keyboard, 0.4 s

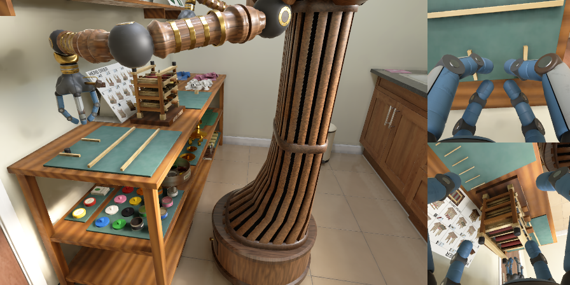R -171 124 1630, -14 97 -22, 18 -19 -97, 140, tips 0 -80 179, 79 0 179, 0 79 179, -79 0 179. L -520 354 936, 1 100 1, 51 0 -86, 29, tips 0 24 178, 25 0 179, 0 -25 179, -24 0 179. Base. Camera 1302, 0 44 90, 100 0 0

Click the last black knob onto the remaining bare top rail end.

L> a35 f47 s36 q2 x1
